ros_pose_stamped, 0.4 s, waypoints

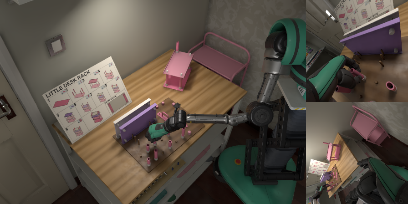R 306 -50 255, -49 86 -13, 64 26 -72, 96, tips 15 -12 123, 21 106 124, 4 106 125, -13 107 122, -28 104 102. L -105 724 68, 0 6 -100, -12 -99 -6, 8, tips 16 -38 123, 24 -60 125, 6 -61 125, -10 -40 63, -21 -39 56. Base. Camera -848 728 1152, 68 0 -74, 0 -100 -1
right_pose: {position: {x: 0.3057, y: -0.0504, z: 0.2547}, orientation: {x: -0.604, y: -0.447, z: -0.078, w: 0.655}}
right_gripper: {position: 0.0960}
right_thumb: {thumb_x: 0.0150, thumb_y: -0.0121, thumb_z: 0.1231}
right_index: {index_x: 0.0211, index_y: 0.1057, index_z: 0.1242}
right_middle: {middle_x: 0.0040, middle_y: 0.1063, middle_z: 0.1253}
right_ring: {ring_x: -0.0125, ring_y: 0.1067, ring_z: 0.1216}
right_little: {little_x: -0.0281, little_y: 0.1044, little_z: 0.1022}
left_pose: {position: {x: -0.1048, y: 0.7244, z: 0.0679}, orientation: {x: -0.998, y: 0.058, z: 0.002, w: 0.029}}
left_gripper: {position: 0.0079}
left_thumb: {thumb_x: 0.0158, thumb_y: -0.0378, thumb_z: 0.1232}
left_index: {index_x: 0.0238, index_y: -0.0603, index_z: 0.1246}
left_middle: {middle_x: 0.0063, middle_y: -0.0611, middle_z: 0.1251}
left_ring: {ring_x: -0.0096, ring_y: -0.0399, ring_z: 0.0627}
left_little: {little_x: -0.0207, little_y: -0.0392, little_z: 0.0564}
base: {forward: 0.0000, left: 0.0000, turn_left: 0.000}

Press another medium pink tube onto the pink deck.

right_pose: {position: {x: 0.3061, y: -0.0512, z: 0.2546}, orientation: {x: -0.606, y: -0.447, z: -0.078, w: 0.653}}
right_thumb: {thumb_x: 0.0149, thumb_y: -0.0120, thumb_z: 0.1231}
left_pose: {position: {x: -0.0482, y: 0.7071, z: 0.1361}, orientation: {x: -0.996, y: 0.085, z: -0.014, w: -0.022}}
left_gripper: {position: 0.0000}
left_thumb: {thumb_x: 0.0164, thumb_y: -0.0477, thumb_z: 0.1197}
left_index: {index_x: 0.0228, index_y: -0.0553, index_z: 0.1236}
left_middle: {middle_x: 0.0062, middle_y: -0.0550, middle_z: 0.1221}
left_ring: {ring_x: -0.0095, ring_y: -0.0400, ring_z: 0.0581}
left_little: {little_x: -0.0211, little_y: -0.0404, little_z: 0.0533}
base: {forward: 0.0002, left: -0.0003, turn_left: 0.000}
